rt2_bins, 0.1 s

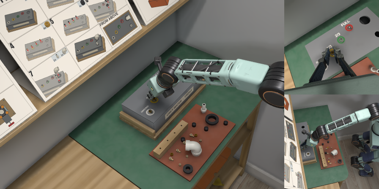R 660 290 923, 52 2 -85, 4 -100 1, 17. Base. Camera -160 704 1871, 64 -28 -71, -49 -87 -10

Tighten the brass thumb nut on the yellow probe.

0 127 128 128 128 128 162 223 128 128 128
